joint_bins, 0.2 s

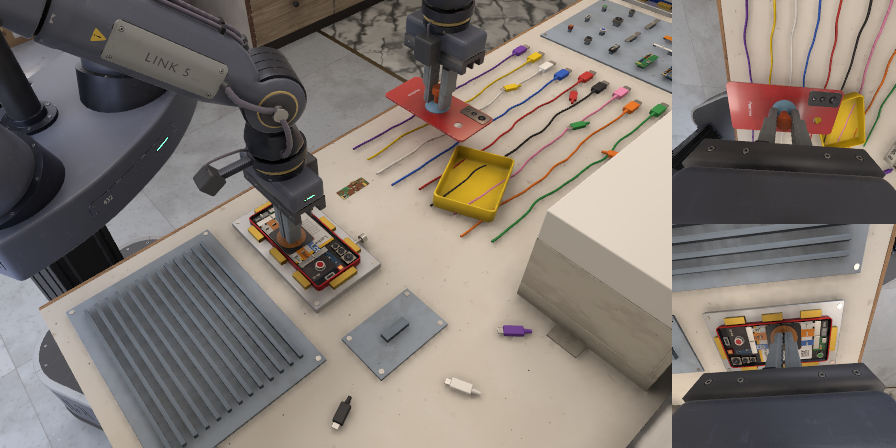R joints -15 47 8 95 -32 51 -18, 475 -53 830, 0 0 -100, -89 46 0, 2. L joints 10 48 19 68 -37 70 -100, 592 235 880, 0 0 -100, 89 -46 0, 18. Torso joints 463. Camera 738 -457 1372, -29 60 -75, 92 39 -5

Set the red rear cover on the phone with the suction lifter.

128 128 128 128 128 128 128 27 128 128 128 128 128 128 128 1 128
